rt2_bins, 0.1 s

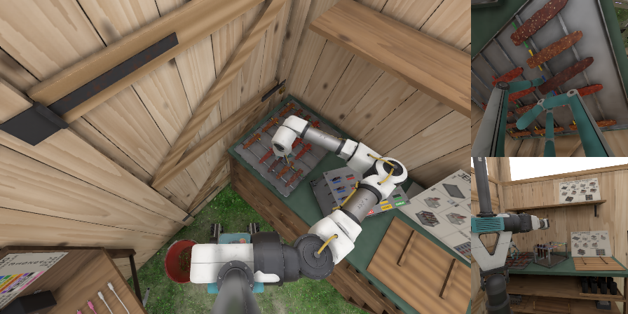R 500 -256 55, 19 -19 -96, 29 95 -13, 45, tips 0 -23 200, -38 -22 122, -17 10 200. Base. Camera 53 -10 1033, 41 0 -91, -1 -100 0

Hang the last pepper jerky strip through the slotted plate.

0 122 132 144 128 128 133 196 128 128 128 128 128 128 128 128 128 128 128 128
